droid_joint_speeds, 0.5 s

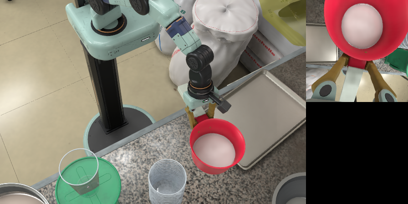R joints -13 50 69 -10 45 23, 498 72 270, 31 -6 -95, -8 -100 3, 27. Torso joints 838. Camera 860 -296 1154, -47 27 -84, 50 86 0

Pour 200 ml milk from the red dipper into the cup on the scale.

[0.19, -0.35, -0.36, 0.08, 0.61, 0.04, 1.00, 0.000]
